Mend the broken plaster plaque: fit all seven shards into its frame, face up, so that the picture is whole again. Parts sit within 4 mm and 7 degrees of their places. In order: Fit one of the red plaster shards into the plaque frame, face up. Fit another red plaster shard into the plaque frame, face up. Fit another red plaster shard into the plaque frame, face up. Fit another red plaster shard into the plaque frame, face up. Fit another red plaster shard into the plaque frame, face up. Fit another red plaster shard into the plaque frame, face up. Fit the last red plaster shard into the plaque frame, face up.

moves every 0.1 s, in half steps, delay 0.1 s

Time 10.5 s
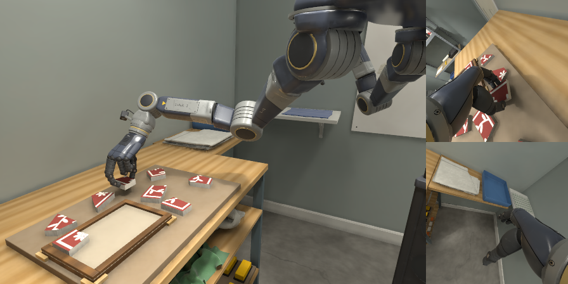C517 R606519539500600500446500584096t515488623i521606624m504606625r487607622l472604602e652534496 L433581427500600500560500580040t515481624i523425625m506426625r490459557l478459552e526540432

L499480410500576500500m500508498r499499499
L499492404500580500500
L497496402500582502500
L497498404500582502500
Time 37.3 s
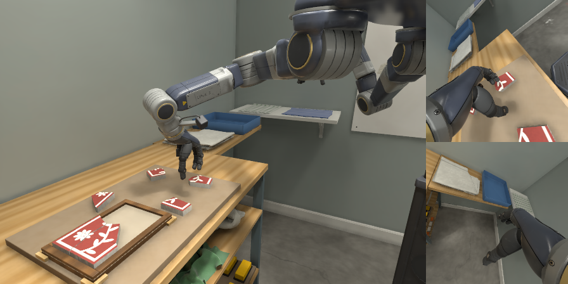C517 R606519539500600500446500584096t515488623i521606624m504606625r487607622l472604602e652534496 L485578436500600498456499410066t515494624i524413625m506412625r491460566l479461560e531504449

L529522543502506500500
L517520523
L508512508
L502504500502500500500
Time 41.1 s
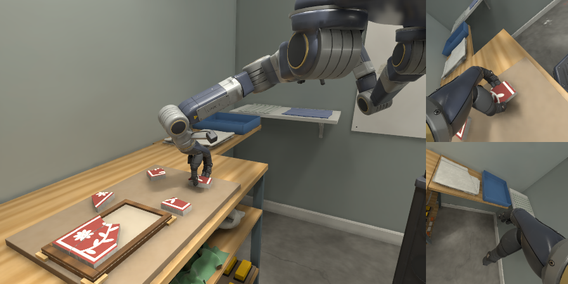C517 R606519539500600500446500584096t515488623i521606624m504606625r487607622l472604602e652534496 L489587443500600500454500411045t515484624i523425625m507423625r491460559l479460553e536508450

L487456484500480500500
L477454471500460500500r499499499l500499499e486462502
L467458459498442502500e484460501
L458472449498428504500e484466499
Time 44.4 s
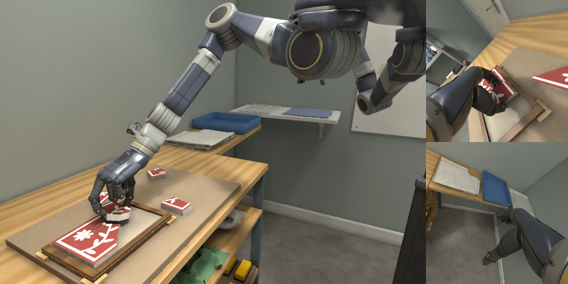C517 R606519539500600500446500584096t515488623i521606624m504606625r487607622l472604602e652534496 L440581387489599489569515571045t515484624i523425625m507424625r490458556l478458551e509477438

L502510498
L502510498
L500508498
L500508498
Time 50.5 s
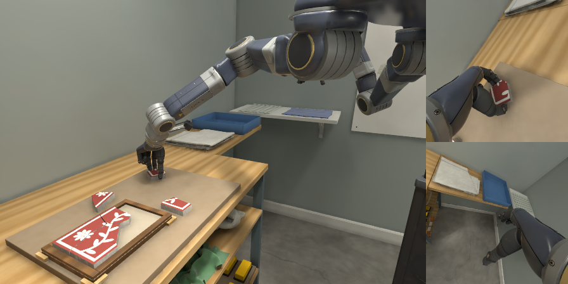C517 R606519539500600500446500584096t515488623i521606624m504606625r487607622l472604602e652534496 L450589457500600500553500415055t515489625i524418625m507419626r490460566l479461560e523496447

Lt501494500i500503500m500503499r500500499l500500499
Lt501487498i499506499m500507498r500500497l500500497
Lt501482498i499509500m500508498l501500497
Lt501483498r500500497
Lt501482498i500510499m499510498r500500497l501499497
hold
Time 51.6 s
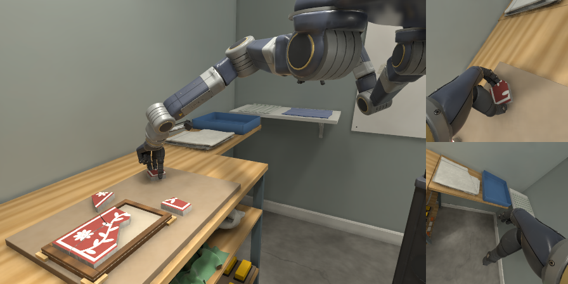C517 R606519539500600500446500584096t515488623i521606624m504606625r487607622l472604602e652534496 L450588457500600500553500415053t515488624i524420625m506421625r491460559l479460553e523495447

L503456476500480500500
L505452456500464500500e528456507
L508456434500446500500t500481497m500509498r499499499l500499499e530452505
L511470420500432500500e536456505
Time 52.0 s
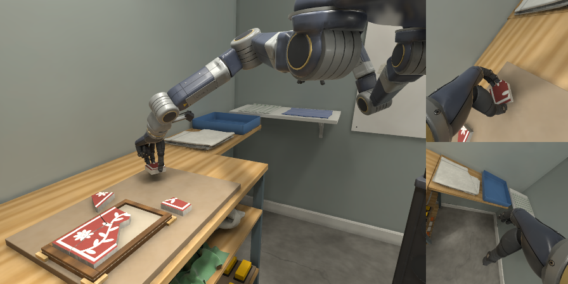C517 R606519539500600500446500584096t515488623i521606624m504606625r487607622l472604602e653534496 L451579451500600500570500428053t515488624i523420625m506421625r491459557l479459551e530486449

L511486414500426500500e530468503
L511496410500424498500r500498500e518472499
L511502410500424498500e504466494
L511502410498424500500e490452486
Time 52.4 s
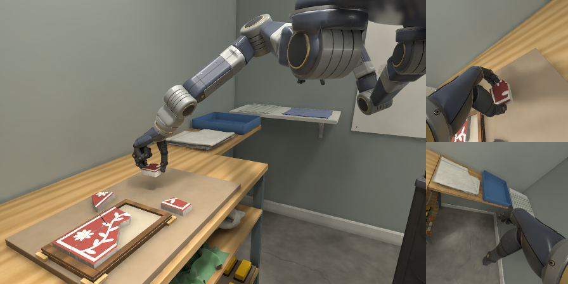C517 R606519539500600500446500584096t515488623i521606624m504606625r487607622l472604602e653534496 L453576434500600501595500470052t514488624i523420625m506421625r490458556l478459551e534481449

L511500408498422500500e463434471
L511500408498422500500e436420452
L511500410498424500500e416420435
L507498416500430500500e424440438
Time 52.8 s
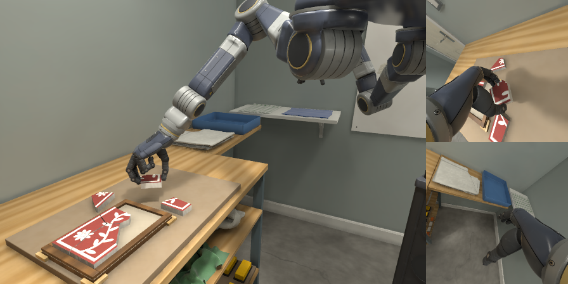C517 R606519539500600500446500584096t515488623i521606624m504606625r487607622l472604602e652534496 L456576412500600500594500535052t514488624i524420625m506421625r490457556l478459551e523464440

L506498428500440500500e449472460
L510500438500446498500e467492477
L510504440500448498500e472504485
L508512438500446500500e466516487
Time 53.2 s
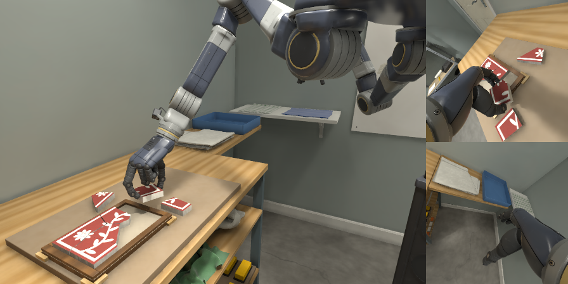C517 R606519539500600500446500584096t515488623i521606624m504606625r487607622l472604602e652534496 L458576399499600500572500569052t514488624i524420625m506421625r490457556l478459551e516460435

L506518446500454500500e468522491
L505520462500470500500
L501514480498484500500
L502506492
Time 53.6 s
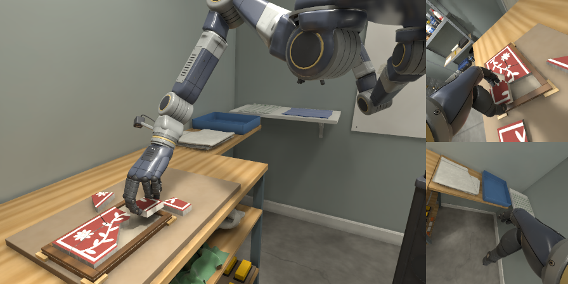C517 R606519539500600500446500584096t515488623i521606624m504606625r487607622l472604602e652534496 L459580387500600500544500590052t514488624i523420625m506421625r490457556l478459551e509465433

hold
Lt502482498r500500499
hold
L500500498502500500500
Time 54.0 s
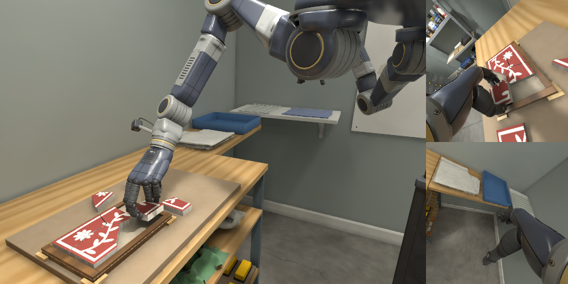C517 R606519539500600500446500584096t515488623i521606624m504606625r487607622l472604602e652534496 L459580387499600499543501590053t514488624i524420625m506421625r490457556l478459551e509465433

L500502498504498502500
L500502498e502508506
L500504498e504512510
L500506500e502512508
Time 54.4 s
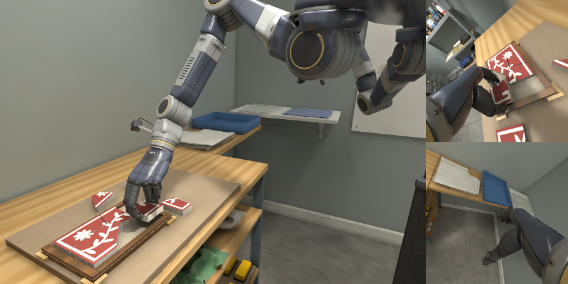C517 R606519539500600500446500584096t515488623i521606624m504606625r487607622l472604602e652534496 L459581387499600501542500591053t515488624i523420625m506421625r490457556l478459550e509466433

L500506498e502512506
L500506496e502516508
L500508498e500514506
L498508498e498512504
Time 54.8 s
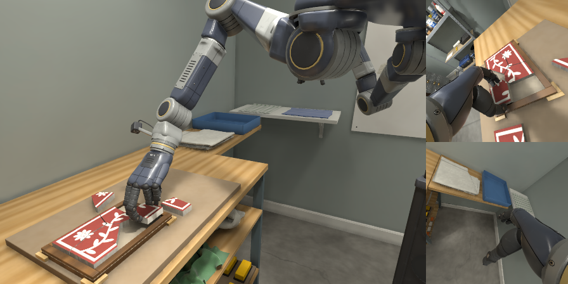C517 R606519539500600500446500584096t515488623i521606624m504606625r487607622l472604602e652534496 L459583387499600501543500590053t515488624i523420625m506421625r490457556l478459550e510469435

L500510498e498512504
L502508498e498508502
L502506500e500508504
L502504498
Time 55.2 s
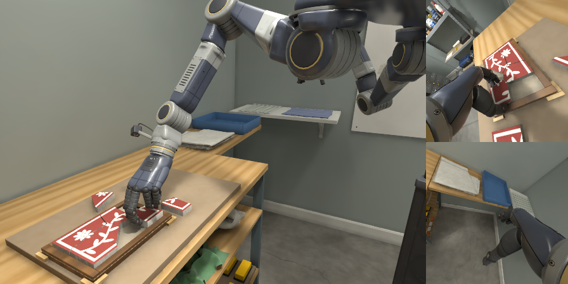C517 R606519539500600500446500584096t515488623i521606624m504606625r487607622l472604602e652534496 L459585387499600501542500591053t515488624i523420625m506421625r490457556l478459550e509471435

hold
hold
hold
Lt500491499i500505499m500504499
Lt501500500i500501500m500501500
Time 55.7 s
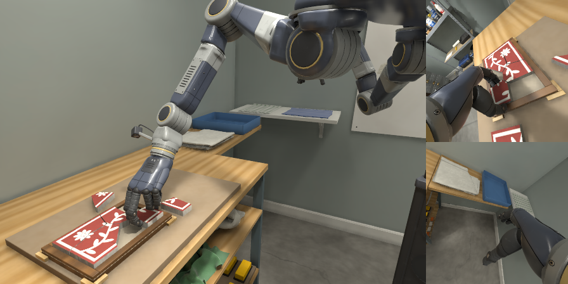C517 R606519539500600500446500584096t515488623i521606624m504606625r487607622l472604602e652534496 L459585387499600501543500590053t515488624i524420625m506421625r490457556l478459550e509471436

Lt500501500i500498500m500498500
Lt500502500i500497500m500497500
Lt500503500i500496500m500496500
hold
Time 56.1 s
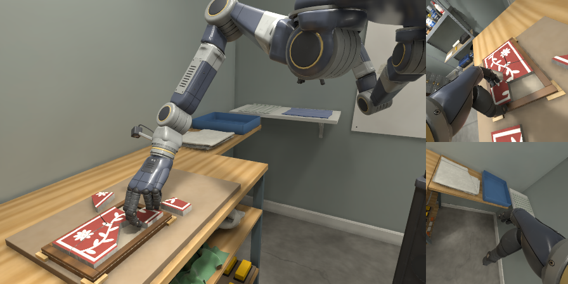C517 R606519539500600500446500584096t515488623i521606624m504606625r487607622l472604602e652534496 L459585387499600501543500590059t515491624i524417625m506417625r490457556l478459550e509471436

Lm500497500r500501502l500501501
Lt501500500r500503503l500501503
Lt500499500r500502506l501502506
Lr500501504l500500504
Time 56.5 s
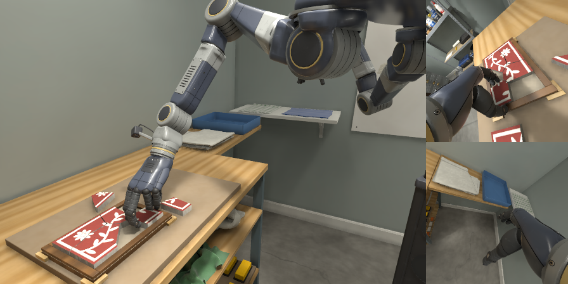C517 R606519539500600500446500584096t515488623i521606624m504606625r487607622l472604602e652534496 L459585387499600501543500590062t515492624i524415625m506415625r490460559l478460554e509471436

Ll500501503
Lr500500502l500500502
hold
L500494498t500504500i500495500m500496500r500500502l501500502
L500482498r500500502
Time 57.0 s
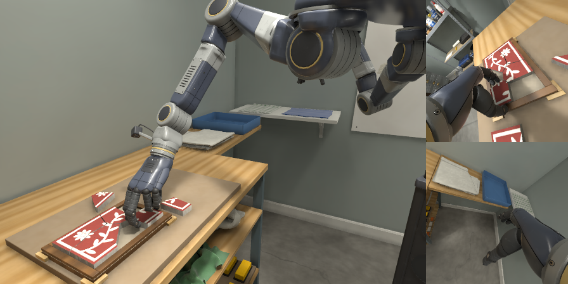C517 R606519539500600500446500584096t515488623i521606624m504606625r487607622l472604602e652534496 L459585387499600501543500590063t515492624i524414625m506414625r490460563l478461557e509471436

L494468502500506500500r500500502l500500502e514478500
L484456513500518500500i500499500r500500502e522472501
L469460523500536500500m500499500l500500501e518474499
L453478536500554500500e504486496
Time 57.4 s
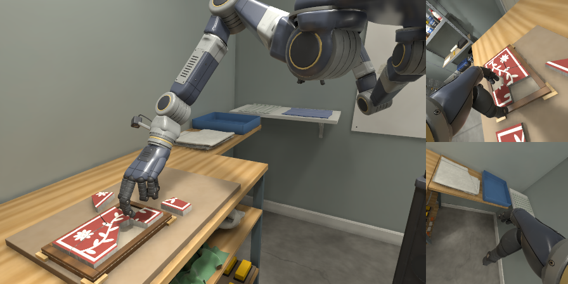C517 R606519539500600500446500584096t515488623i521606624m504606625r487607622l472604602e652534496 L456578389499600501551500586070t515496624i524410625m506411625r490460565l478461559e512467435

L441492544498566500500
L433498548498572500500
L441500542500564500500
L457498531502548500500
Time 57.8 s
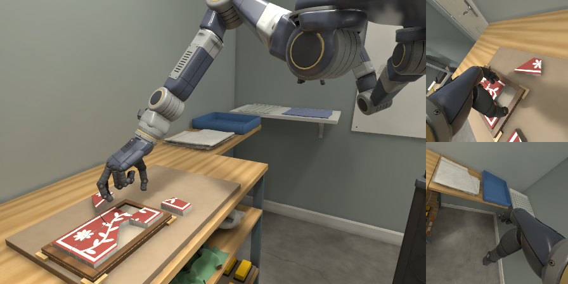C517 R606519539500600500446500584096t515488623i521606624m504606625r487607622l472604602e652534496 L443576399500600500586500551070t515496624i524410625m507410625r490460566l479461559e510464432

L469498523500536502500
L473498521500534502500e482504487
L471500523500534500500e482506487
L457504531500548500500e471518483
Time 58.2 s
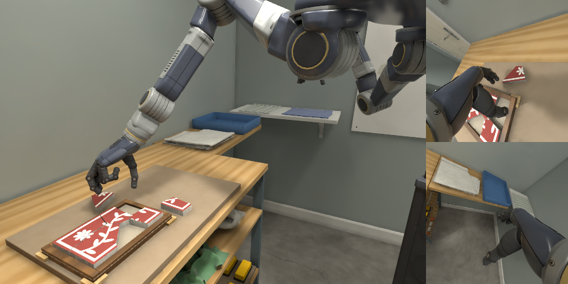C517 R606519539500600500446500584096t515488623i521606624m504606625r487607622l472604602e652534496 L435576405500600500598500521070t515496624i524410625m507410625r490460566l479461559e503463426

L443508542500564500500e468532487
L441514542500566500500e470550497
L451520536500558500500e474564505
L467522525502540500500e482558507
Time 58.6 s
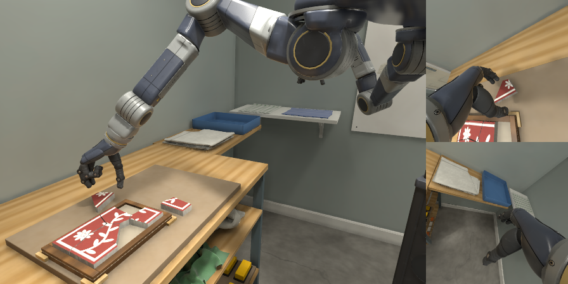C517 R606519539500600500446500584096t515488623i521606624m504606625r487607622l472604602e652534496 L423579414500600500597500475070t515496624i524410625m507410625r490460566l479461559e496473425

L481518517502524500500e488544504
L492510506500512502500
hold
hold
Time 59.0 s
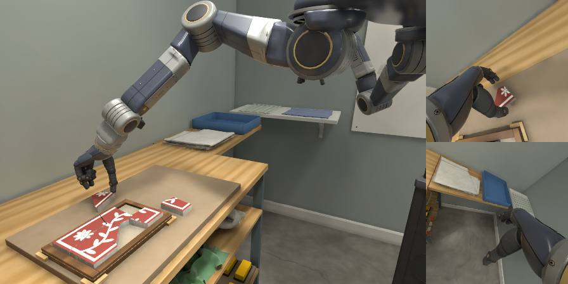C517 R606519539500600500446500584096t515488623i521606624m504606625r487607622l472604602e653534496 L420582417500600500593500464070t515496624i524410625m507410625r490460566l479461559e495478425

hold
hold
hold
L502500500
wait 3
L502510498
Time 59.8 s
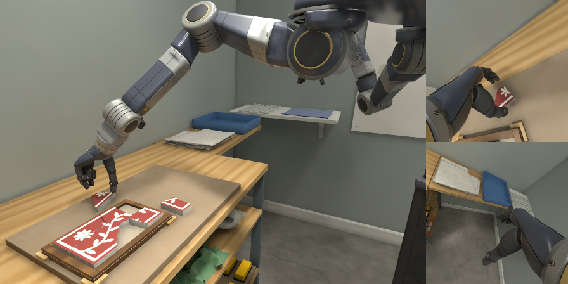C517 R606519539500600500446500584096t515488623i521606624m504606625r487607622l472604602e653534496 L420582417500600500593500464070t515496624i524410625m507410625r490460566l479461559e495478425

L502522498e500528508
L502526498e502536512
L502522500e502532510
L502514498e504526510
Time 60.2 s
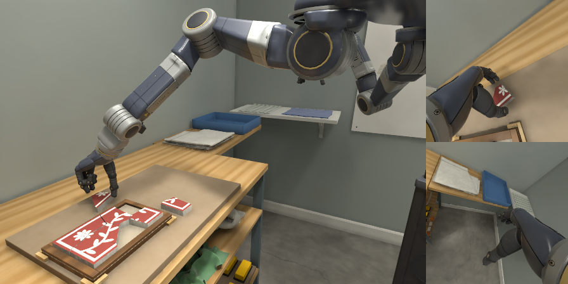C517 R606519539500600500446500584096t515488623i521606624m504606625r487607622l472604602e652534496 L420587417500600500593500464070t515496624i524410625m507410625r490460566l479461559e495484427

L502508498e506520510
Le504510506
L502500498
hold
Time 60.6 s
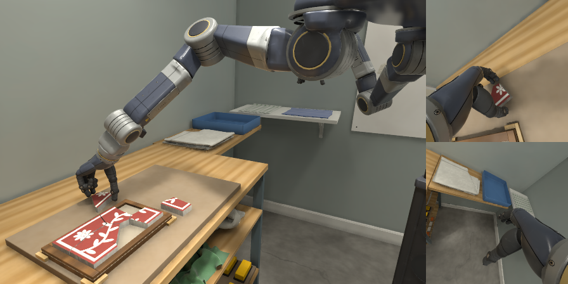C517 R606519539500600500446500584096t515488623i521606624m504606625r487607622l472604602e652534496 L420588417500600500593500464070t515496624i524410625m507410625r490460566l479461559e496487428

hold
Lt500491500i500509500m500508500
Lt500488500i500512500m500512500
Lt500488500i500512500m500512500
Lt500499500i500502500m500504500
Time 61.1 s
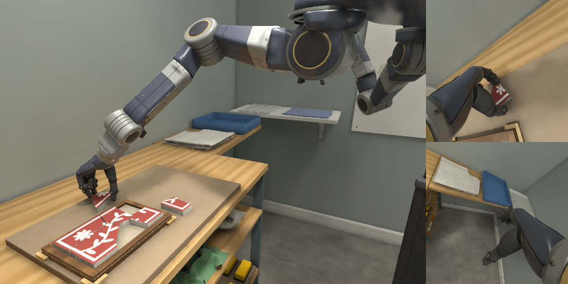C517 R606519539500600500446500584096t515488623i521606624m504606625r487607622l472604602e652534496 L420589417500600500593500464056t515489624i524418625m506417625r490460566l479461559e496487428

Lt500497500i499500500
Lt501489499i499503500m500503499r500500497l500500497
Lt501483498i499506499m500506498l501500497
Lt501485498i500506499r500500497
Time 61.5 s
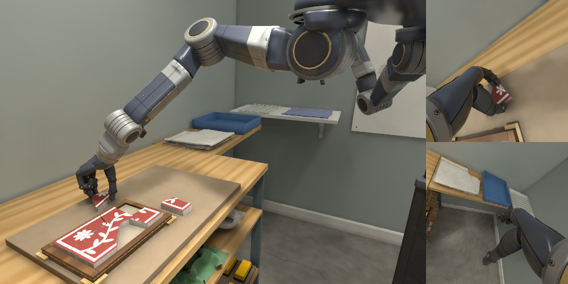C517 R606519539500600500446500584096t515488623i521606624m504606625r487607622l472604602e652534496 L420589417500600500593500464050t515485624i523421625m507420625r490460564l478461558e496487428

Lt501483497i500510499m499511498r500500497l501499498
Ll501500498
Lr500500497l500500498
Lt500483497r500500497l500500498
hold
L502492498t500482497m500509498r500499497l500499498
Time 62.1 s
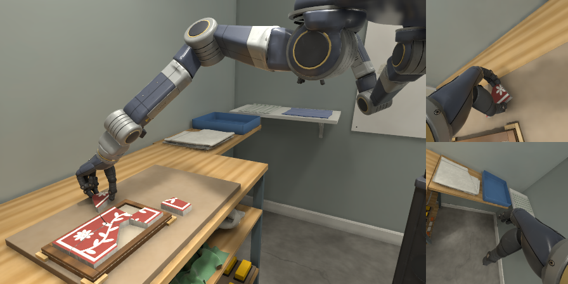C517 R606519539500600500446500584096t515488623i521606624m504606625r487607622l472604602e652534496 L420589417500600500593500464048t515485624i524422625m506421625r491460559l479460554e496487428

L502482498e508496508
L510468492500502500500e514500516
L521456477502506502500t501482497r499499499l500499499e523504523
L537452455502510504500e521500519
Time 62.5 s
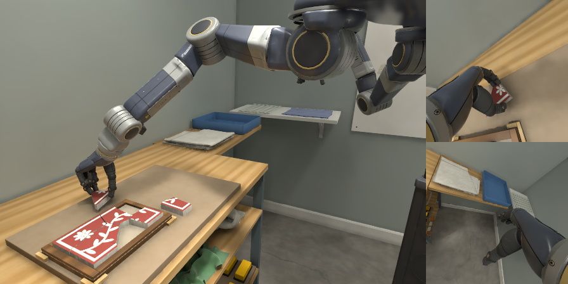C517 R606519539500600500446500584096t515488623i521606624m504606625r487607622l472604602e652534496 L421585416500600500593500463048t515485624i524422625m506421625r491459557l479459552e498486430

L556458434504514506500e506490504
L567472420504516506500r500498499e490490488
L571486412504518508500e477502479
L575498410504520508500e465516467
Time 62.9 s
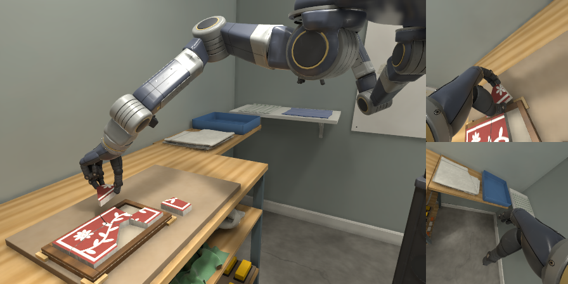C517 R606519539500600500446500584096t515488623i521606624m504606625r487607622l472604602e652534496 L432576404496600503589505455048t515485624i524422625m506421625r490458556l478458552e500485432

L575502408504520508500e457526457
L569504414504520506500e452530447
L564506424504518506500e456536447
L550510442502514504500e467532455
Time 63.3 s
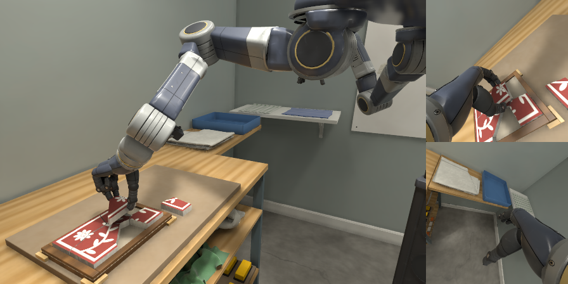C517 R606519539500600500446500584096t515488623i521606624m504606625r487607622l472604602e652534496 L447576385490599506581512442048t515485624i524422625m506421625r490457556l478458551e491489423

L531516463502508502500
L517516479
hold
hold
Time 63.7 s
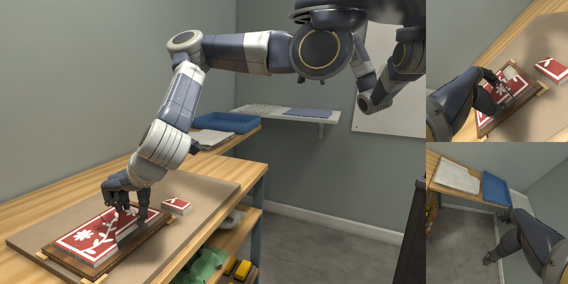C517 R606519539500600500446500584096t515488623i521606624m504606625r487607622l472604602e652534496 L455579376488599509576515437048t515485624i524423625m506421625r490457556l478458551e486495416

hold
hold
hold
L500502498500498502500
L500504500500496504500
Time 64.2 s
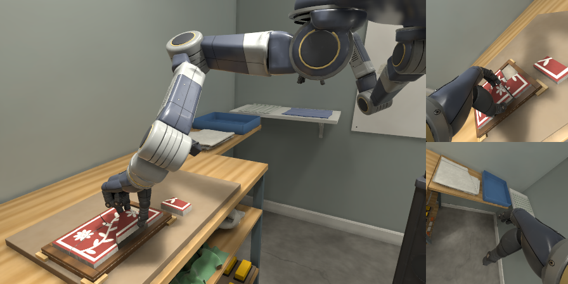C517 R606519539500600500446500584096t515488623i521606624m504606625r487607622l472604602e652534496 L454579376488599509577515437048t515485624i524422625m506421625r490457556l478458551e486496416

L502506500
L502506498t502482497l500500499
L502506498
L502506500
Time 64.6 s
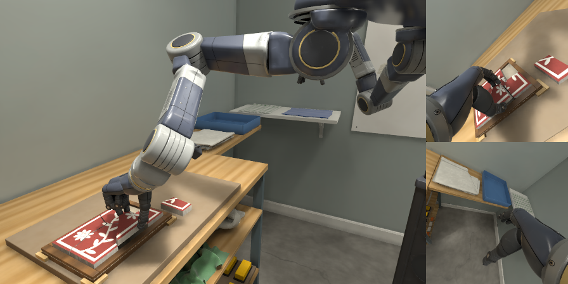C517 R606519539500600500446500584096t515488623i521606624m504606625r487607622l472604602e652534496 L454581376486599508577516438048t515485624i524422625m506421625r490457556l478458551e486496416

L500508500
L500508500
L500508500
L502508498
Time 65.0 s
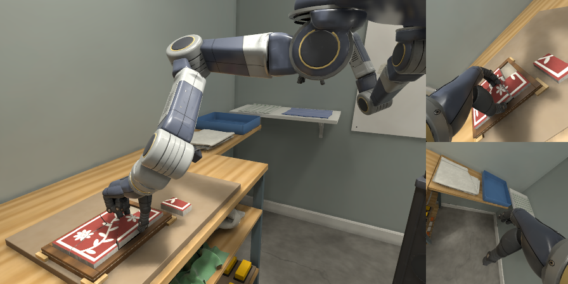C517 R606519539500600500446500584096t515488623i521606624m504606625r487607622l472604602e652534496 L454583376486599509577516438048t515485624i524422625m506421625r490456556l478458551e486498416

L502506498
hold
L502500498
hold
hold
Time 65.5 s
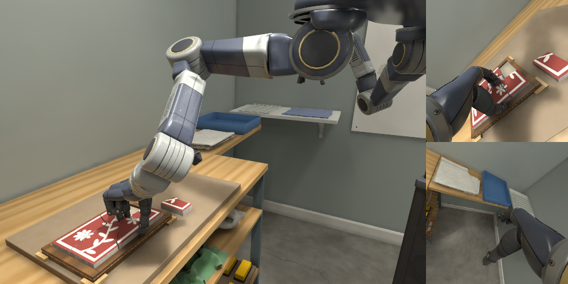C517 R606519539500600500446500584096t515488623i521606624m504606625r487607622l472604602e652534496 L454584376486599508577516438048t515485624i524422625m506421625r490456556l478458551e486499415

Lt501487498i499507499m500507498
Lt500495500i500502500m500502500
Lt500501500i500499500m500499500
Lt500502500i500498500m500498500
Lt500503500i500497500m500497500
Lt500503500i500496500m500497500
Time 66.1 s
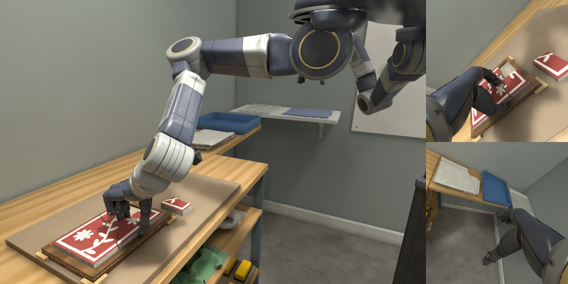C517 R606519539500600500446500584096t515488623i521606624m504606625r487607622l472604602e652534496 L454584376486599508577516438052t515487624i524421626m507419625r490456556l478458551e486499415

Li500496500r500501501l500501501
Lr500501502l501503503
Li500499500r500502506l500501504
Lr500501504l501501503
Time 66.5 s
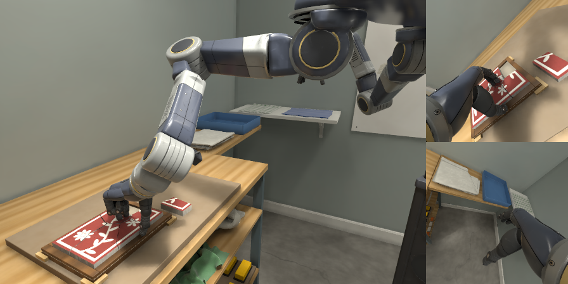C517 R606519539500600500446500584096t515488623i521606624m504606625r487607622l472604602e652534496 L454584376486599508577516438058t515490624i524417626m507416625r490457557l478460552e486499415

Lr500502506l501500506
Lr500501505
hold
Lr500500502
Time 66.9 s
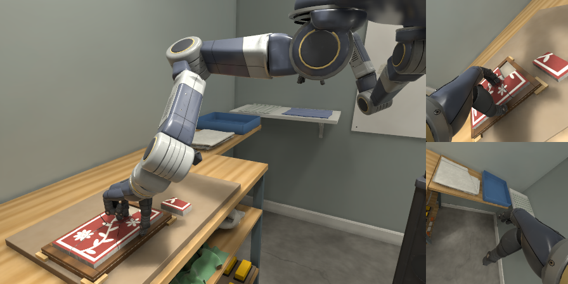C517 R606519539500600500446500584096t515488623i521606624m504606625r487607622l472604602e652534496 L454584376486599508577516438058t515490624i524416626m507416625r490460564l479461559e486499415

L502488498r500500501l500500501e500488502
L502476500498502500500e502480504
L506464508496514500500e506480510
L513460518496530500500e509484518
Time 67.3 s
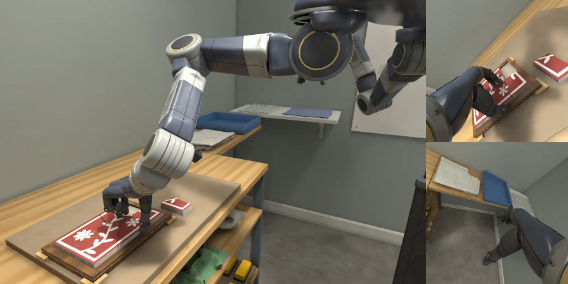C517 R606519539500600500446500584096t515488623i521606624m504606625r487607622l472604602e652534496 L454581376486599508576515437058t515490624i524416626m507416625r490460566l479461560e486495416

L523474531492550498500e515502524
L529492541490566498500e519518529
L532500547490576498500e521528527
L534500549490580498500e527530533
